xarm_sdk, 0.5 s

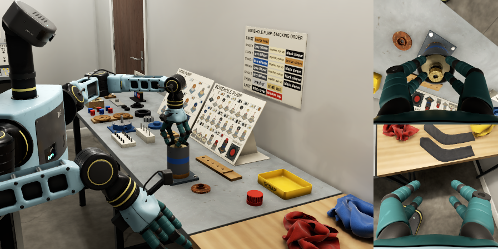R 476 -329 240, 60 22 -77, 34 -94 0, 56, tips 19 -36 131, 19 36 131, -19 36 131, -19 -36 131. L 405 468 159, 0 0 -100, -87 50 0, 34, tips 19 26 131, 19 -25 131, -19 -25 131, -19 25 131. Base. Camera 549 -1050 708, -6 95 -30, 100 7 0
right.set_servo_cartesian([476.2, -329.1, 240.3, -179.8, -39.9, 19.7])
right.set_gripper_position(430)
right.move_thumb(18.6, -36.5, 130.8)
right.move_index(18.6, 36.2, 131.1)
right.move_middle(-18.6, 36.0, 131.1)
right.move_ring(-18.6, -36.4, 131.1)
left.set_servo_cartesian([404.9, 467.5, 159.3, -179.7, 0.1, -119.8])
left.set_gripper_position(262)
left.move_thumb(18.6, 25.6, 131.0)
left.move_index(18.6, -25.1, 130.8)
left.move_middle(-18.6, -25.0, 130.8)
left.move_ring(-18.6, 25.1, 130.8)
base.move(0.0, 0.0, 0.0)

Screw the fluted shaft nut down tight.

right.set_servo_cartesian([476.4, -328.9, 240.3, -179.8, -39.9, 19.7])
right.set_gripper_position(434)
right.move_thumb(18.6, -36.7, 130.8)
right.move_index(18.6, 36.9, 130.8)
right.move_middle(-18.6, 36.9, 130.9)
right.move_ring(-18.6, -36.1, 131.3)
left.set_servo_cartesian([403.8, 465.3, 159.4, -179.7, -0.1, -119.8])
left.set_gripper_position(192)
left.move_thumb(18.6, 20.6, 131.0)
left.move_index(18.6, -21.1, 130.8)
left.move_middle(-18.6, -21.0, 130.9)
left.move_ring(-18.6, 21.1, 130.8)
